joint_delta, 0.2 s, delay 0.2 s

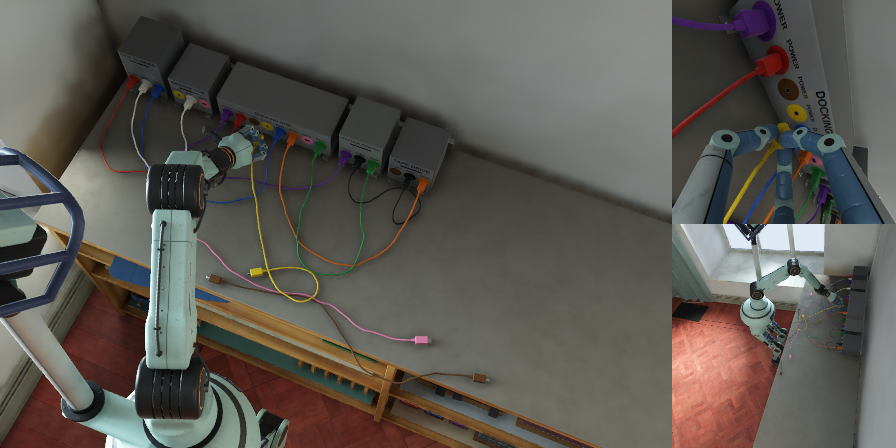R joints -20 50 93 52 -33 15, 685 160 879, 81 -13 -58, 28 -78 56, 6, tips 0 -15 145, 2 2 140, -13 8 145. Torso joints 286. Base. Camera -206 -403 2512, 41 15 -90, 36 -93 0

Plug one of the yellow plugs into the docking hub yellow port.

R502505499475490527504t498526483i496496497m527471470 B500500500
